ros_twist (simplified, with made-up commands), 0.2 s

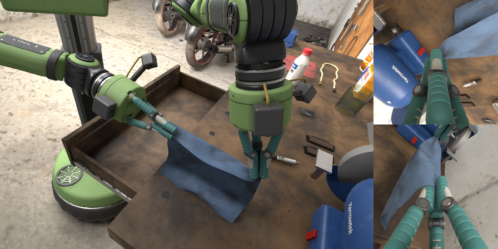R 586 245 1033, 70 70 -14, 28 -10 95, 4. L 700 369 1040, 36 17 -92, -70 -59 -39, 4. Camera 859 169 1315, -69 27 -68, 24 96 13

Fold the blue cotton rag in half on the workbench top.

right_twist: {linear: {x: -0.107, y: 0.106, z: -0.137}, angular: {x: 0.02, y: 0.05, z: 0.01}}
right_gripper: {position: 0.000}
left_twist: {linear: {x: -0.106, y: 0.107, z: -0.139}, angular: {x: -0.06, y: 0.08, z: 0.00}}
left_gripper: {position: 0.002}
